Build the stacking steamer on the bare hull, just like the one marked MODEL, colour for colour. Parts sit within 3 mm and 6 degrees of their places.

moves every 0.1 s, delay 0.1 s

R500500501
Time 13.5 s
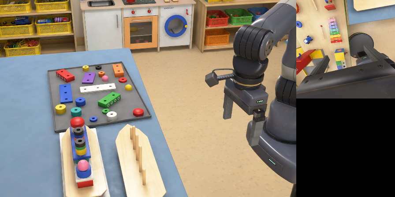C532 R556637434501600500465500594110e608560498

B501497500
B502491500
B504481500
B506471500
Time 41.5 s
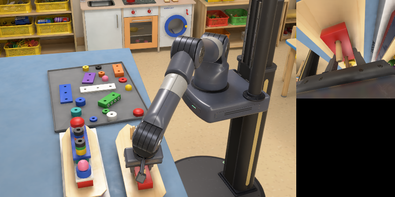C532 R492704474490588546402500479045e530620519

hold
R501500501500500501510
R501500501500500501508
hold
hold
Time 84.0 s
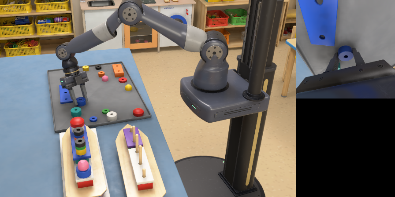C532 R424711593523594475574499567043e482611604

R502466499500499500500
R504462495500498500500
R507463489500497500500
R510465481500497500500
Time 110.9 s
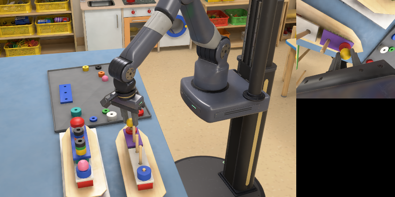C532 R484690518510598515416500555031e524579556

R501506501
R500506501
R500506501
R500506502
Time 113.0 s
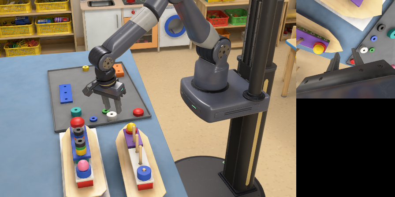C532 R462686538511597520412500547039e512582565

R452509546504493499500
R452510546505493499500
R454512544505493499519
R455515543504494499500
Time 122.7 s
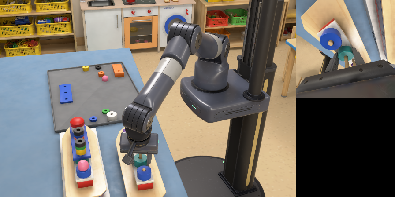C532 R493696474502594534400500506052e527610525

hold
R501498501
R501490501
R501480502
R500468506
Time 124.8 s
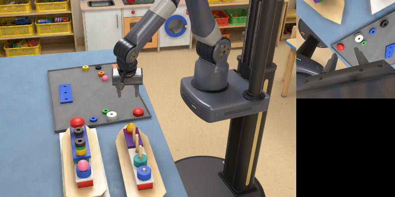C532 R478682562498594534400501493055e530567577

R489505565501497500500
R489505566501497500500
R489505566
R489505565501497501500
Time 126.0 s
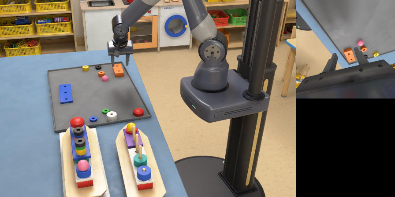C532 R464690646494594533402500482055e519571613

R489513559
R491518550501499500500
R493520536
R495518521500499501500
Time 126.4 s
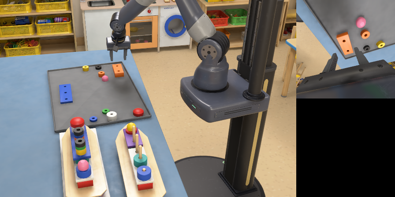C532 R459698670494594533402501479055e513579625

R497515510
R499508503
R500502501501500500500
hold
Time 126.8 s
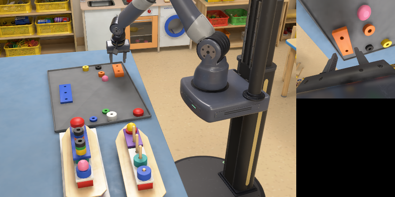C532 R459702673493594533402500479055e510581628

hold
R500499499
hold
R500499498
R500500498
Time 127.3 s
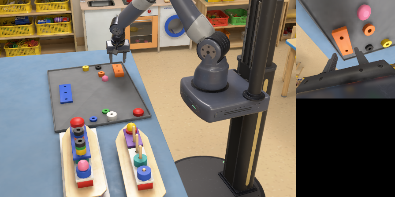C532 R459702673493594533402500479055e510581628

R500500498
hold
hold
R501506500
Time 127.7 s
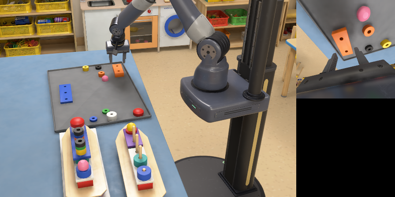C532 R458702672493594533402500479055e510581627

R501514501
R501520501
R500521500
R500517499
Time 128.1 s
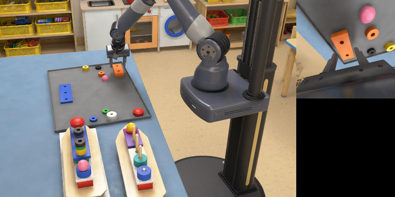C532 R459710673493594533402500479055e506586630

R500511500
hold
R501501500
hold
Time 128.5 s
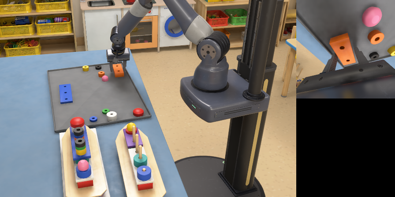C532 R459713673493594533402500479055e505588630

hold
hold
hold
R501499500
hold
hold
hold
R501500500500500500480
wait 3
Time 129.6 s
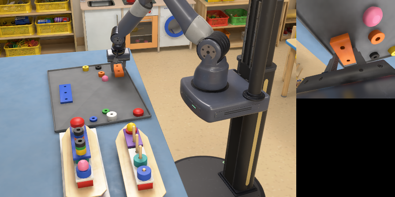C532 R459713673493594533402500479045e505588631

R500495500
R501486499
R502478491
R504473477
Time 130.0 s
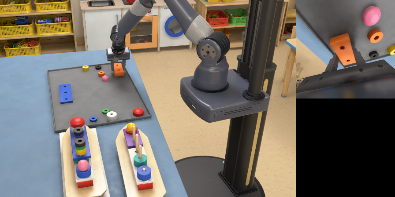C532 R459709673493594533402500479045e507584628

R507474462
R509477449
R510481441
R510483438
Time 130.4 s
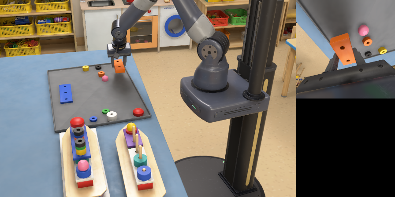C532 R462699655493594534402500479045e514575615

R510485438
R511486438
R511486437
R511486437
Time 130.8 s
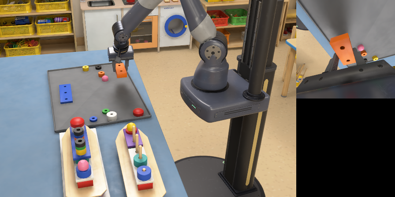C532 R467692628493594534402500479045e522568601

R510486438
R510486438
R511485437
R511485437
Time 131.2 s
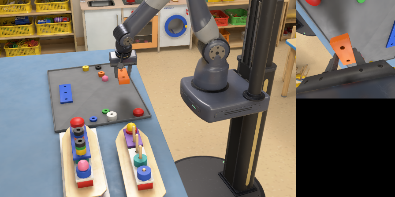C532 R471686601493594534402500479045e529565590

R510486438
R510486438
R510486438
R510485437
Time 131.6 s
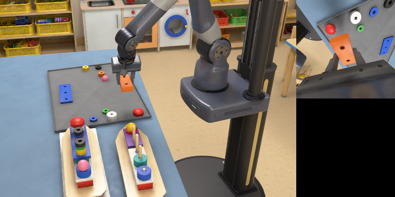C532 R476680574493594534402500479045e533565581

R510486438498501500500
R510486438
R510486439
R510485438
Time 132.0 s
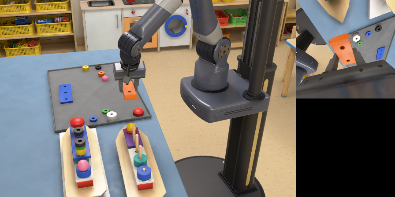C532 R481673544493594534402500479045e535567571

R510485438
R510487438
R510489440
R510492439
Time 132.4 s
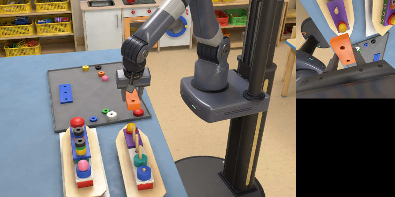C532 R486667517493594534402500479045e535573558

R509498446
R507506457
R505511471
R503513485
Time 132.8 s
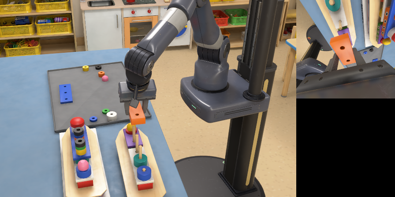C532 R489668498493594534402500479045e533582545

R501509496
R500504500
hold
hold
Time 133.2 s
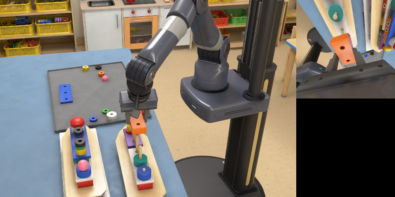C532 R489672496493594533402500479045e533583544

hold
hold
hold
R500498503
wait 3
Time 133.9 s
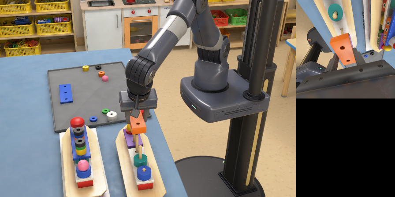C532 R489671496493594533402500479045e533583544

hold
R499501501
R498502501
R498503501
R499504502
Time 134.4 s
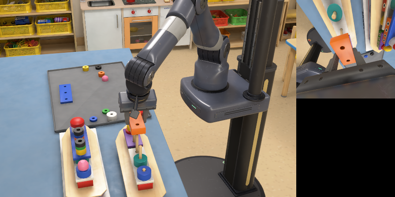C532 R488673496493594533402500479045e532583544

R499506502
R500507501
R500507501
R501506501
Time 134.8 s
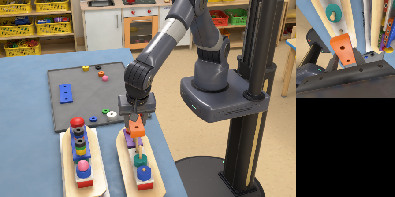C532 R488676496493594533402500479045e531584543

R500506501
R500507501
R500508502
R501510501
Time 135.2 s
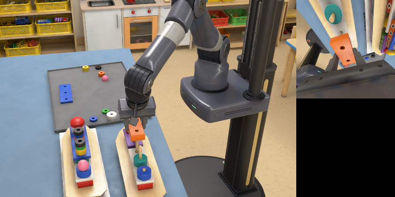C532 R488679496493594533402500479045e531585542

R501517501
R501523501
R500525501
R500523501500500500500
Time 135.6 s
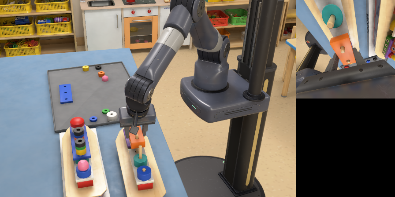C532 R488689496493594533402500479045e529589539

R500517501
R501510501
hold
hold
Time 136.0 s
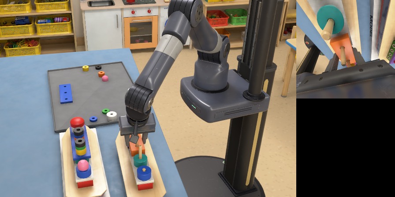C532 R488694496493594534402500479045e528592537

R500499501
hold
R500499501500500500510
R500499501500500500508
hold
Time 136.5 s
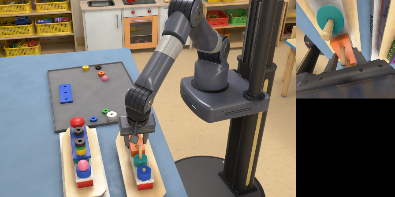C532 R488694496493594534402500479055e528592537

hold
R501498501
R501490501
R500479502
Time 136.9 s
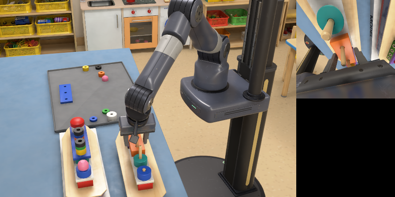C532 R488691496493594534402500479053e528591538

R498468505
R494464510
R487468520499500500500
R479477531
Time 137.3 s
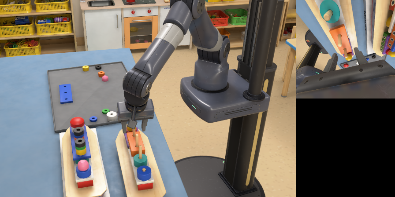C532 R485679500493594533402500479053e530584544

R471489542499499499500
R466499549498499499500
R464505553498500500500
R464508554498500500500
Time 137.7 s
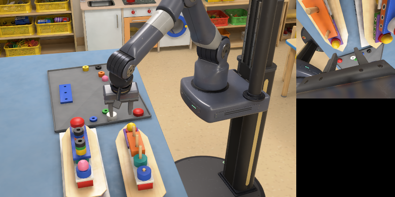C532 R469678523494595530402500479053e524579556

R463509555498499500500
R462509556498499500515
R463509554498500500500
R463509554498500500500
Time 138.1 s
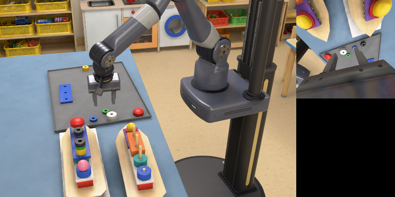C532 R454682544494596527402501478064e516578566

R462509555497499500500
R463509554497499500500
R463509555498500500500
R463509554498500500500
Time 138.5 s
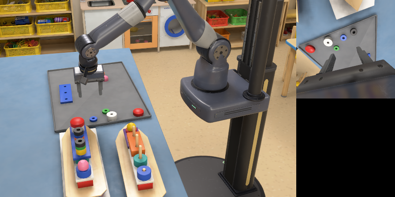C532 R437686567495597523403501477068e506582578

R463508554498499500500
R462508555498499500500
R463509554498500500500
R463511554498500500500
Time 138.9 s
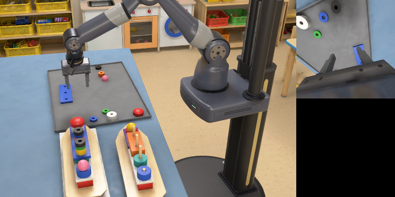C532 R420690591496598519403501477068e495590589

R465514552
R467517549499499500500
R473520540
R480522531
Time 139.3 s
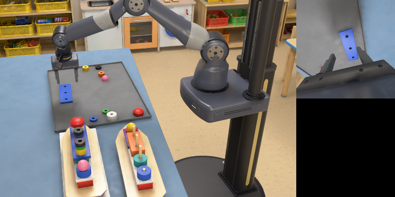C532 R406698612497598517403501476068e484605600

R488519517500500501500
R495515507
R499508502
hold
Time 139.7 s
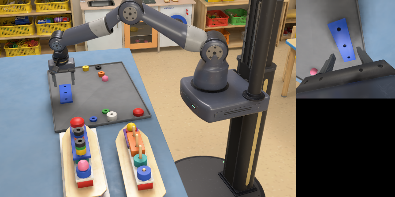C532 R402705616496599517403501476068e481612603

hold
hold
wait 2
R501499498
hold
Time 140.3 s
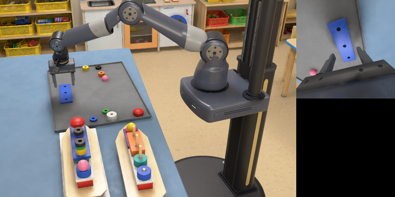C532 R402705616496598517403500476068e481612602

hold
hold
R502507501
R502514501
R501520501
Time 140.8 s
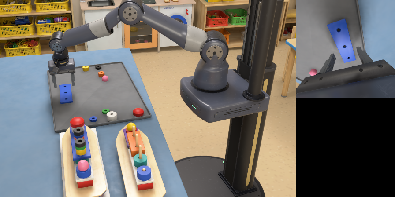C532 R402707616496598517403501476068e481613602

R501520501
R501516500
R501510500
R501504500
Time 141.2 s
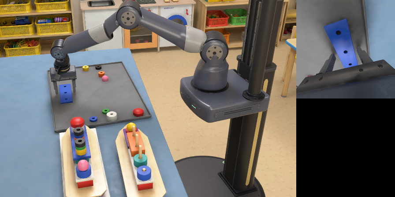C532 R402715616496598517403501476068e479617602

R501501500
hold
hold
R501499500500500500474
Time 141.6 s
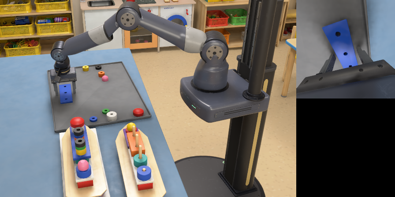C532 R402716616496598517403501476068e479617603

hold
hold
hold
hold
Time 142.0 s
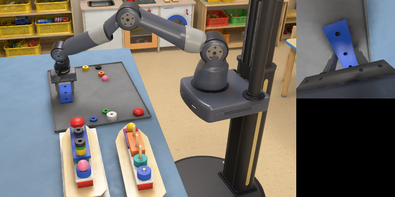C532 R402716616496598517403501476053e479617602

hold
R501498500
R501490500
R501480500500500501500
R502469499
R503463497
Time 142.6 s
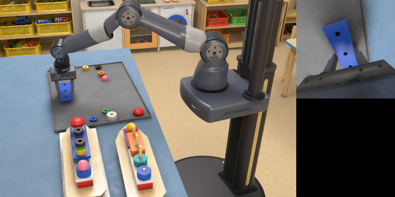C532 R402710616496598517403500476053e481612602

R505461492
R508463487
R512464481
R516466474
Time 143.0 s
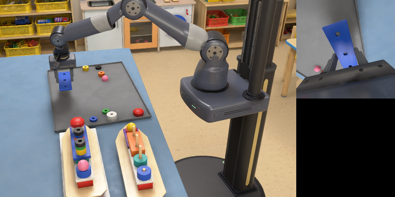C532 R406692611495598517403500476053e487601599

R521467466
R524469461499501499500
R526470455
R528473451
